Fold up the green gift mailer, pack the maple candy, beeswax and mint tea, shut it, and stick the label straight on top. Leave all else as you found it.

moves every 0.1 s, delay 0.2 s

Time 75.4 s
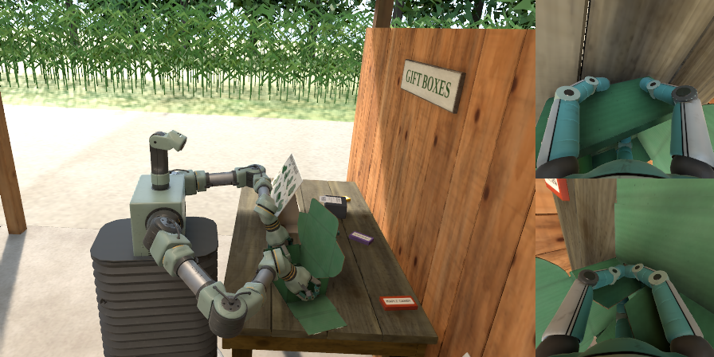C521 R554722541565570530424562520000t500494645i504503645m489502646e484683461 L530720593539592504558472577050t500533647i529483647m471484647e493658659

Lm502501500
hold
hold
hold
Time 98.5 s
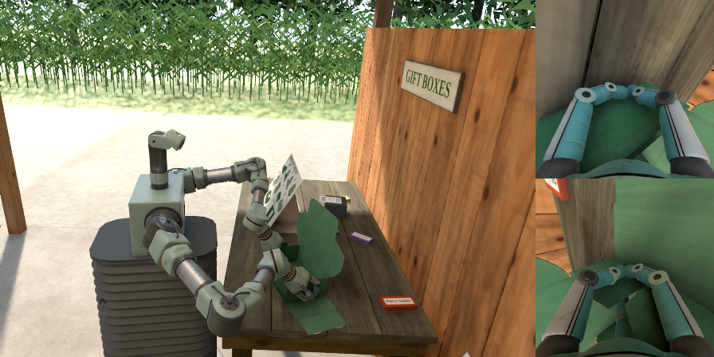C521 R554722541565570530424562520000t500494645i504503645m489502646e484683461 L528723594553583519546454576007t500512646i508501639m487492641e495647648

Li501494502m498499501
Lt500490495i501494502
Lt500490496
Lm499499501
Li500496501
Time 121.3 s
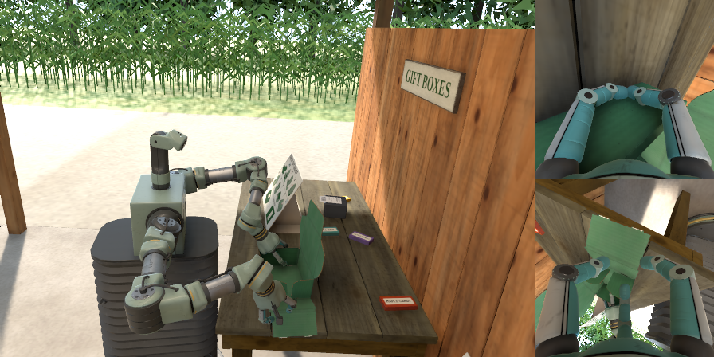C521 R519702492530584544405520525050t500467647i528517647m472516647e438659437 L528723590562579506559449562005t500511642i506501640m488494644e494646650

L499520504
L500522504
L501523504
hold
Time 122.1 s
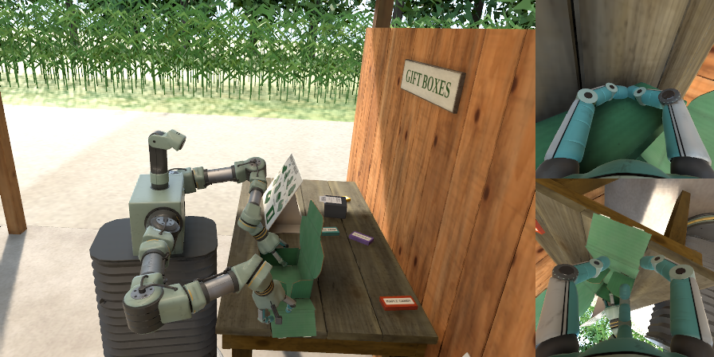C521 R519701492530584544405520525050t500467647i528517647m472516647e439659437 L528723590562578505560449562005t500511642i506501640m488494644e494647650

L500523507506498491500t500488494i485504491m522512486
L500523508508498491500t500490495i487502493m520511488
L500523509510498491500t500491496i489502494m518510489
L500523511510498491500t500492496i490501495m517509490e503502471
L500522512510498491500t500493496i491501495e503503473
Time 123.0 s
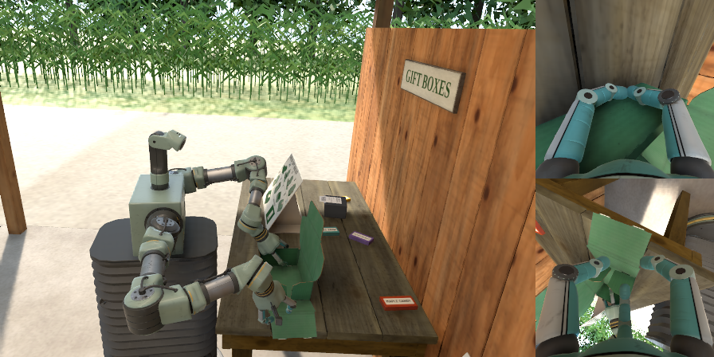C521 R519702492530584544405520526050t500467647i528517647m472516647e439659437 L528723590561578511561445557005t500511643i506500640m486494644e495645647

R500499501 Lt500495497
hold
hold
Lt500497499i496499499m514506494
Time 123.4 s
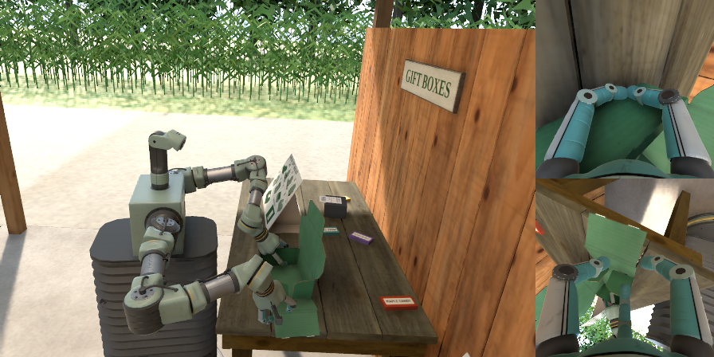C521 R519702492530584545405520525050t500467647i528517647m472516647e439659437 L528723591561578512561444556005t500511643i506500640m486494644e494644646

Lt500499499i498498500m512505495
Lt500499500i499497501m510504496
Lt500501500i500496501m509503497
Li501496501m508503497
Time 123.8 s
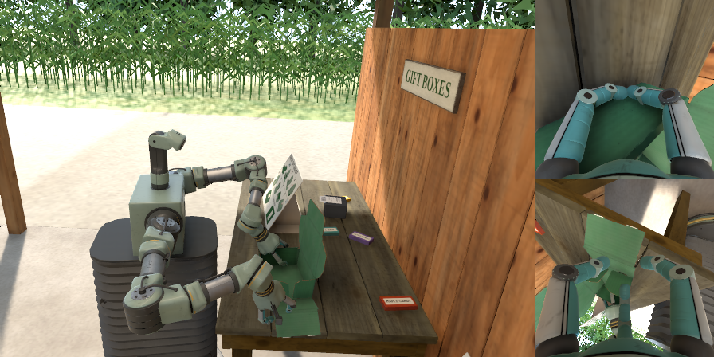C521 R519702492530584544405520525050t500467647i528517647m472516647e439659437 L528723591561578512561444556007t500512643i507500641m486494644e494644646

Lt500501501
Li501497501m508502498
Lt500501501m507502498
R502497512498501499500t500502499i497498499m503498499
R505492530493504497500t500507498i491495497m509495497
R507488549489506496500t500502499i497498499m503498499
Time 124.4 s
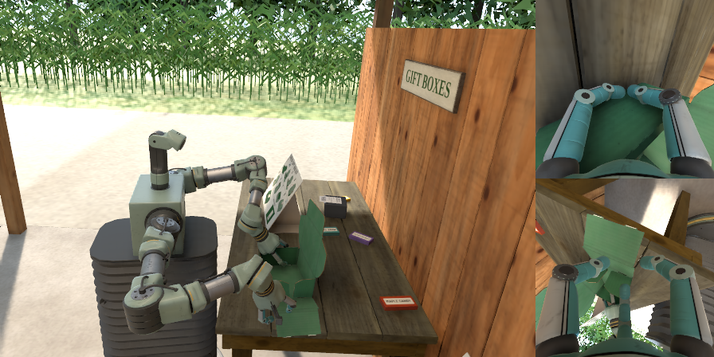C521 R519702492530584544405520526049t500467647i528517647m472516647e439659437 L528723591560579512561444556010t500513644i508496642m485494645e494644646

R509485560486508495500t500507498i492495497m508495497
R510484564486508495500t500500501i500500501m500500501e569508519 Le504511479
R510484564486509495500t500504500i495497499m505497499e579503528 Lt500501500e504511480
R512486561487509494500t500496501i505503502m495503502
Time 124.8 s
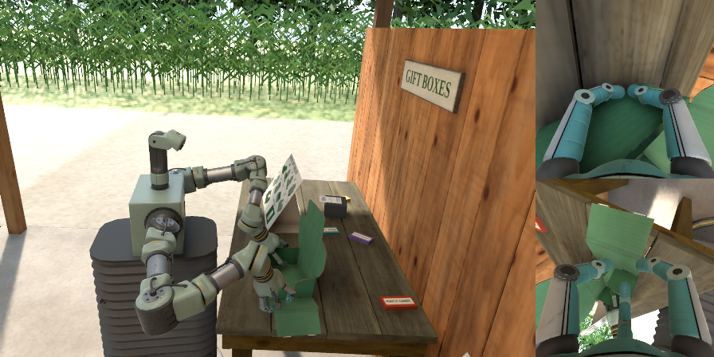C521 R521699506536587533408527528034t500474645i521512644m479512644e453662440 L528723591560579512561444556010t500514644i509496642m485494645e494644647

R514492556487508495500t500497501
R517502545489507495500 Li500499500
R519512532492505495500
R519521520495503494500
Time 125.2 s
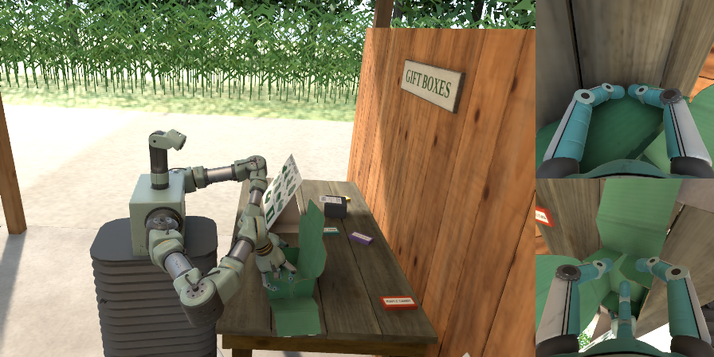C521 R524695524544588517413537531040t500471646i524514646m476514646e478661453 L528723591561579512561444556010t500514644i509496642m485494645e495644646

R517526511498501492500
R516528505500500489500
R515528503500500487500
R514528502500500486500
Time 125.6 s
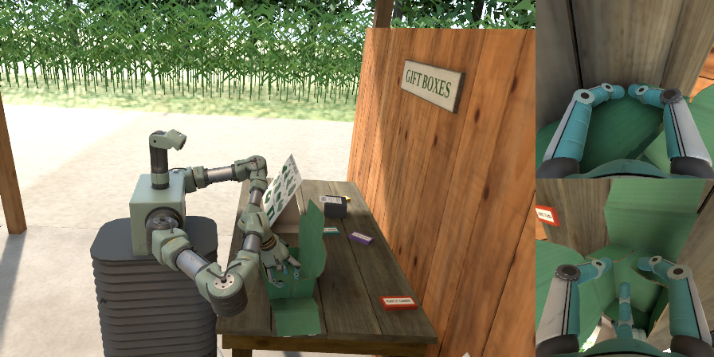C521 R530701530550586510417545532042t500471646i525515646m475515646e484666458 L528723591561579512561444556011t500514644i509496643m485494645e495644646

R514528502500500486500
R512523502500500488500
R508515502
hold
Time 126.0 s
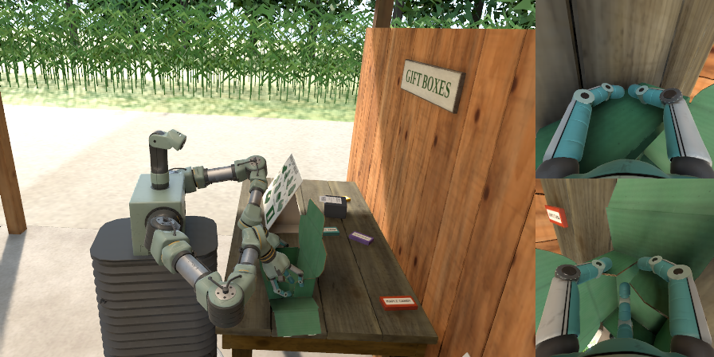C521 R535710531562577511424557532042t500471646i525515646m475515646e482674458 L528723591561579512561444556011t500514644i509496643m485494645e494644646

hold
R500500501
hold
R500500501501500500500t500504500i497498500m503498500
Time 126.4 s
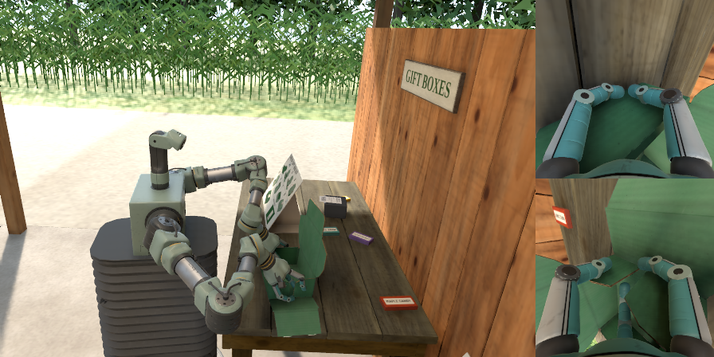C521 R536713531566574511427560533042t500471646i525515646m475515646e482676458 L528723591561579512561444556011t500514644i509496643m485494645e495644646

R501504501502500499500t500512500i490494500m510494500 L501521508506498490500
R501509501503501497500t500512500
R502513501504501496500t500504500i493496500 L501521507507498490500
R501516501505501495500t500506498i492496497m508496497
R501516502t500503500i498499500m502499500 L501520508507498490500
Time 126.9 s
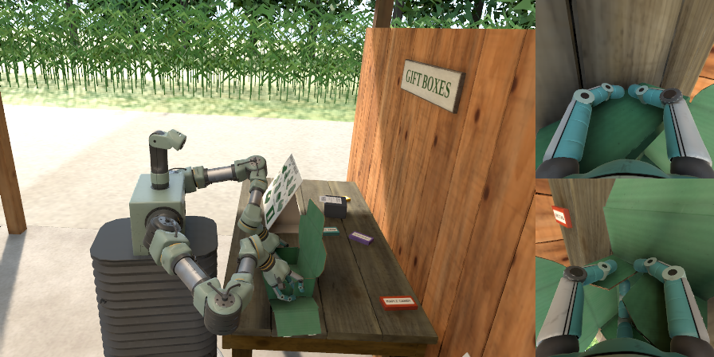C521 R536714531567573512428560534025t500481647i519511647m482510646e481677457 L528723591560579513561444556011t500514644i509496643m485494645e495644646

R500515503503500496500t500505498i494497497m506497497
R500514504t500512494i485492492m514492492 L500520510506499490500i499499500
R499514504501501497500t500516491i480488487m520489487 L500520511506499490500
R499515503t500511495i487492492m513492492
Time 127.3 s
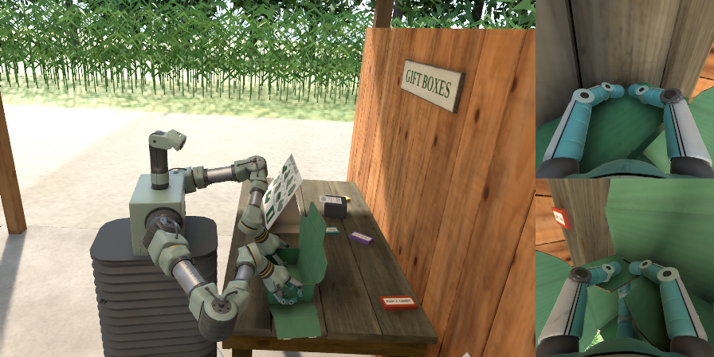C521 R537719531570570515430561537010t500486645i511507644m489506644e478681456 L528723590560578516561442555011t500515644i510496643m486494645e495643643

R497517503t500506497i492497496m511494494 L500519511506499490500m506502498
R497519503500500497500t500505498i494499497m509495496
R497521503t500503499i496500499m508496497 L501519510506500490500
R499519503t500502499i497500499m507496497
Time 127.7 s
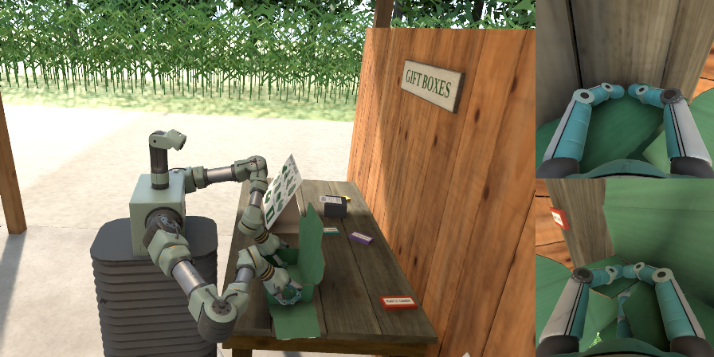C521 R538721532569571515430560539000t500491643i506501641m491505642e478682456 L528723591560578518561441553011t500515644i509495643m485493645e495643642

R502519503t500502500i498501500m506497498
R504519503t500501500i499501500m505498498
R506520503t500500501i500501500m505498498 L501519510504499490500
Rt500499501i501501501m504499499
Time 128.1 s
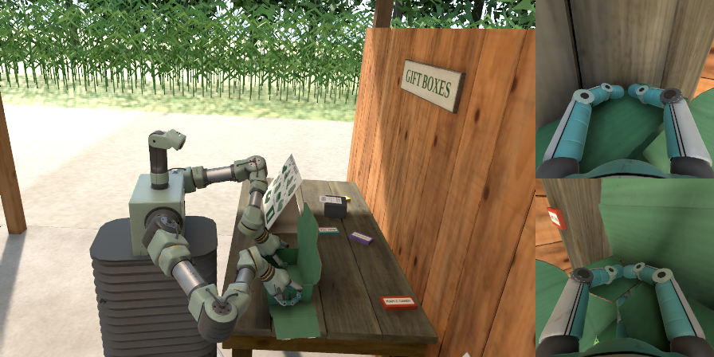C521 R538721532569571515430560538001t500491643i506502641m490505643e479682456 L528723591560578519561441552012t500515644i509495643m485493645e495643641

Rt500498501i502501501m502499499
Rt500497502i503502502m502499500
Rt500496501i504503502m501500500
Rt500496501m500501500
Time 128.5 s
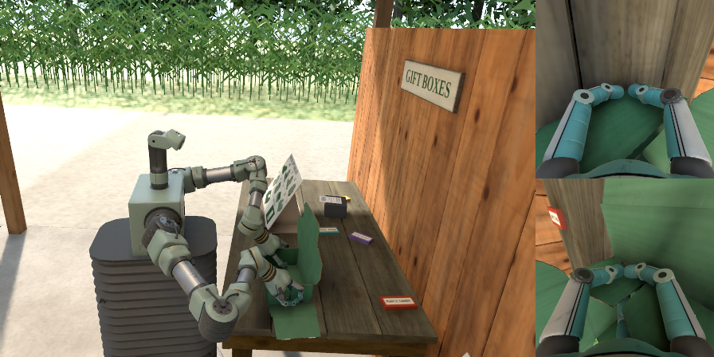C521 R539722532569571515430561537003t500490644i507503642m489506644e479682457 L528723591560578519561441552012t500515644i509495643m484493645e495643641

Rt500499501i503502502m501500500
R502501501500500500500t500500501 L502501501500500500500
hold
hold
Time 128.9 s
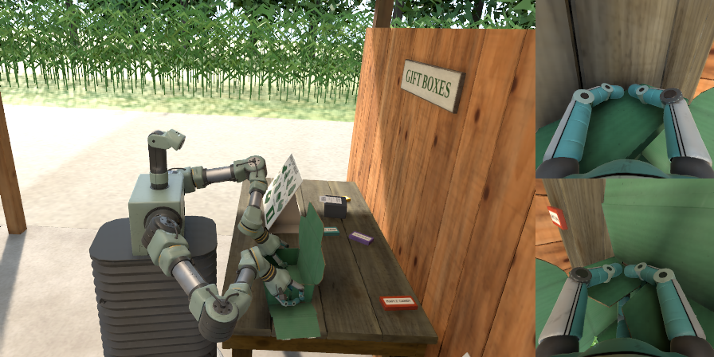C521 R539722532569571515430561537006t500487645i507504643m489506645e479682457 L528723591560578519561441552012t500515644i509495643m484492645e495643642

R501499501
hold
Ri504503502
Rt500499500i504503502m500499500
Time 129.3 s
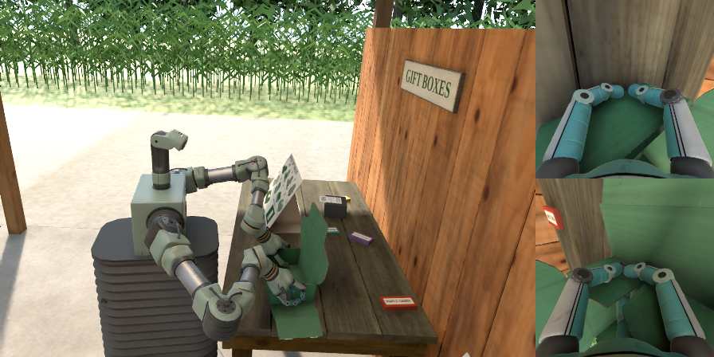C521 R540722533568572514428559537006t500487645i507503643m489507645e480682457 L529723591557580518563443553012t500515644i509495643m485494645e495643643

Rm499500500
R499504500t500499501i504503503m499500501 L498504504502499496500
R499511498502501495500t500499501 L497512510504499491500
R498516496503501493500 L495519515505499487500
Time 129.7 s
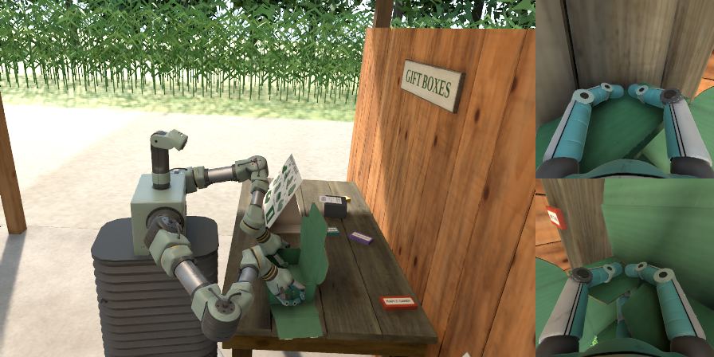C521 R540721533569571515429560537008t500487645i508505644m488506645e479682457 L529723591558579518562442553012t500515644i510495643m485493646e495643642

R498518496503501493500 L495521516
Rt500499500i505503502m499501500 L495522515504499491500
Ri507505503
Ri506504502
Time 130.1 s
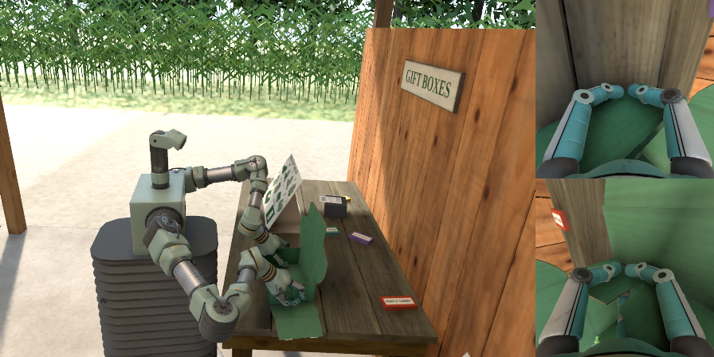C521 R540721532571569514432562539009t500486646i508504644m488507646e479683457 L529722592561576520559439552013t500515644i509495643m484492646e495642641

Ri506504502
Ri506504502
R501500501500500500500i507505502 L501500501500500500500
Ri507505503
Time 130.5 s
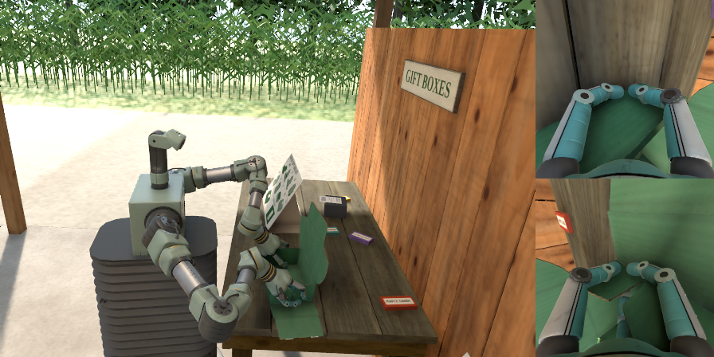C521 R540721531572568513433563539012t500485646i511506645m487508646e479683457 L529722592561577520560439552012t500515644i509495643m485491646e495643641

hold
Ri507507504
hold
hold
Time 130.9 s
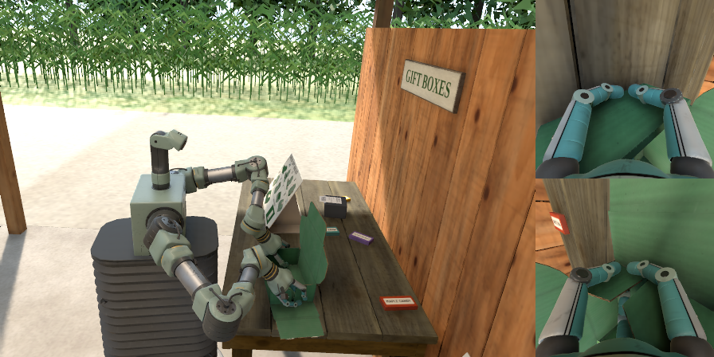C521 R541721532570571512431562539013t500485646i513506646m487508646e480682458 L529723592557580520562442553012t500515644i509495643m485493646e495643642

Ri505505502 Lt500498500i499501500m508504497
R498502500 L499502502
R496510500502498498500 L497510507502500494500
R494519500503497497500 L496519513503500490500
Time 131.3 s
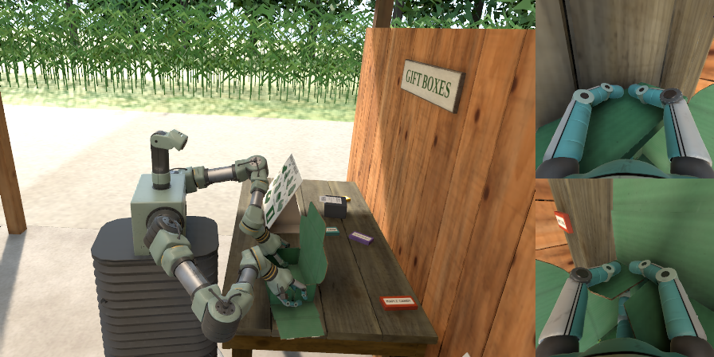C521 R541720532572569513433563539015t500485646i514508647m487508646e479683457 L529722592560578519561440552011t500514644i509495643m486491646e495642641

R494521500 L495521514503499489500m507505496
Ri504505501 L496522514503499491500
R496520499502498497500i505507502
Ri505507502
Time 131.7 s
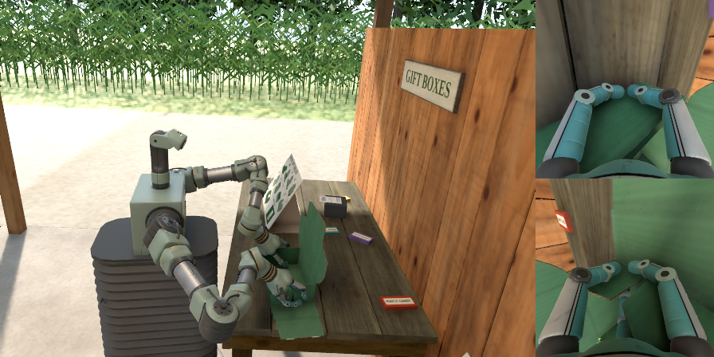C521 R541721532571569514432562539013t500485646i513505646m487508646e479683457 L529722592562576520559438552011t500513644i509496643m485491646e495642641

Ri505506502
hold
R494519500t500492500i513510501m493504500 L496520513t500501500i500499500m507505497
R495517500504497499500t500483500i522515500m486508500 L496517511503500491500t500504501i504497501m502502498
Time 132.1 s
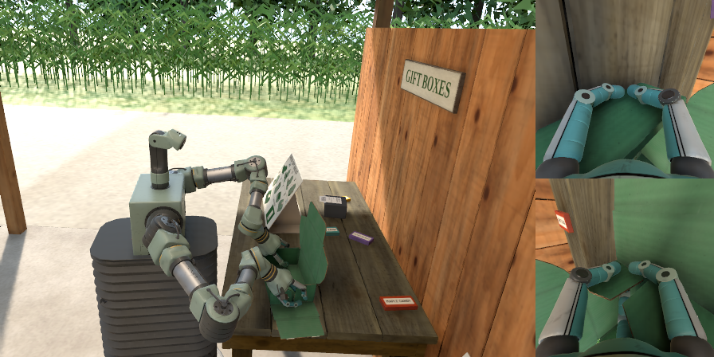C521 R541721531572568513433564539014t500485646i513508646m487508646e479683457 L529722592561577519559439553010t500513644i509496643m485491646e495643641

R495514500504497501500t500484500i526518500m486508500 L496514510503500492500t500508502i509494503m497499500
R496511500i527519501 L497511508502500493500t500509502i510494503m495498500
R497507499503498501500i528522503 L498507506m495497501
R498503498502498500500i530525504 L499504503501502492500i506496502
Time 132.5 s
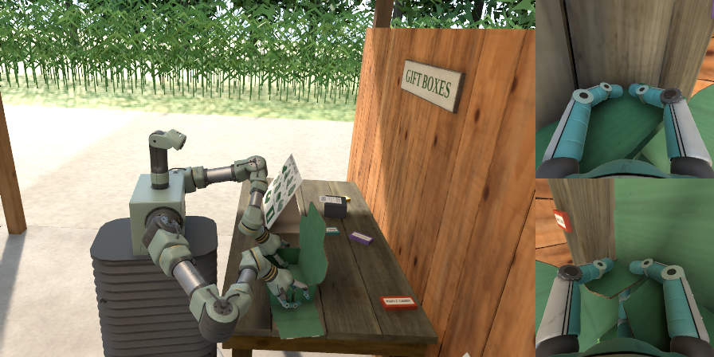C521 R541721532570570514431561539036t500469646i517506642m474515646e479682457 L529722592560577520560440553020t500519645i514492645m483491646e495643641

R499501498502498502500i531526504 L500501501i507495503
R499500498502498502500i531527504 L500499500500503494500i507495503
R499500498502498502500i529526503 L499495499497502497500i507495503m501500500
Ri528525502 L497491499492500501500m501500500
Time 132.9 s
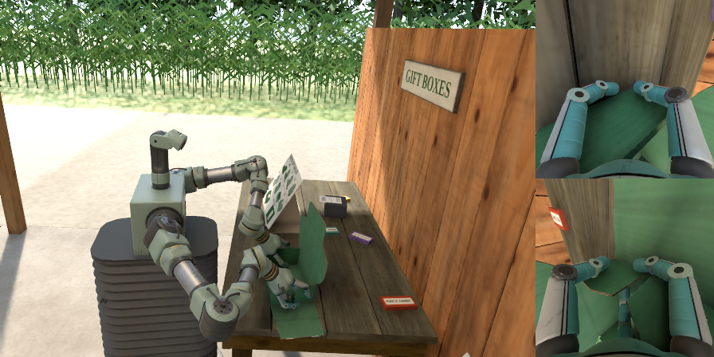C521 R541720532568571516429560538046t500467646i525512643m472516646e479681456 L529722592561577521559439553028t500523646i517491645m479488647e495642641

Ri527523502 L494483500488498505500i506495502
R497505500501500501500i526522503 L491473500487498509500
L488464500489499512500i499501499
Ri525521503 L486458499492501514500i497503499
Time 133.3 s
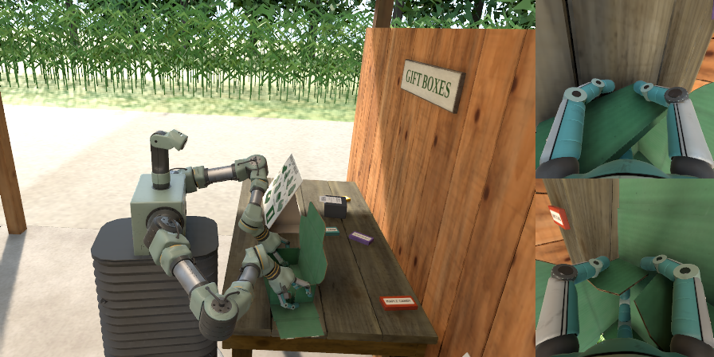C521 R541719532568572518428559537050t500467646i529517644m472516646e478680455 L528719591559580515560445558033t500523646i523486648m480488647e494641647

Ri524521503 L486456497494502515500
L486455494494502516500
Ri523520502 L490461485493502516500
Ri523520502 L498472472492502516500i499500500
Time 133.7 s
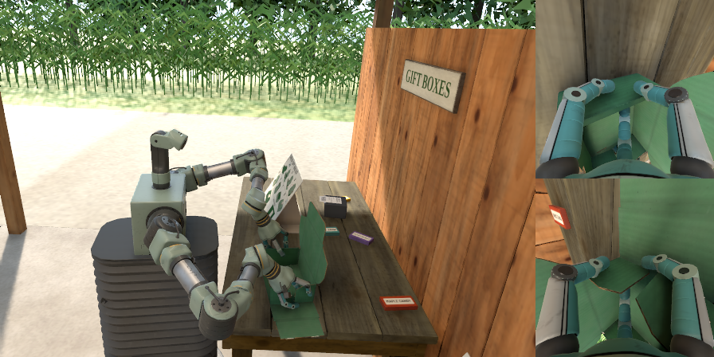C521 R541718532567572518428558538051t500467646i530517646m472516646e478679455 L524707591546588507567460562031t500523646i521488647m480488647e491636654

L505484460491502516500
L510494452490502516500
Ri522520502 L510505455490502514500
L508519467491502511500
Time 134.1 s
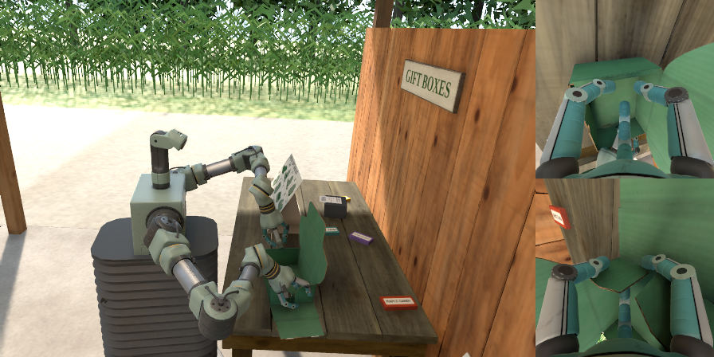C521 R541718532567572518428558538050t500467646i529517647m472516646e478679455 L523699582530595498574478563030t500523646i520488647m480488647e492636650

L506532481492502507500
Ri523519502 L504541492494501505500
L503544498495501503500
L502546501495501503500
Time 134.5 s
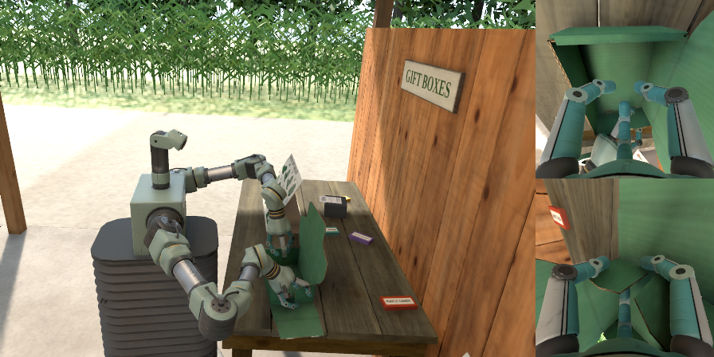C521 R541718531567572518428558538050t500467646i528517647m472516646e478679455 L526705571519597488577493563030t500523646i520488647m480488647e495646646

R496504499500500502500 L501542501
R492497498500500505500 L500534501497500501500
R487487497499500508500 L500524501
R483477496499500511500 L499517501
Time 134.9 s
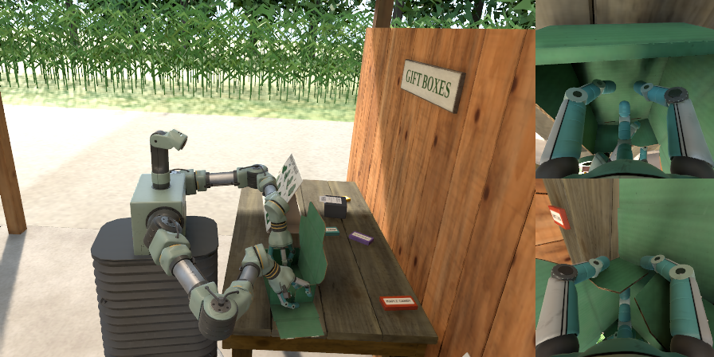C521 R541718531567572518428558537050t500467646i529517647m472516646e478679455 L527719571515597483578499563030t500523646i520488647m480488647e496657648

R481468496500499513500i517515500 L499512501
R482462496500499514500i508508499 Li503499502
R484459492501499515500i490491499 Li506497504
R485459485501498517500i482484498 Lt500500501i508497504
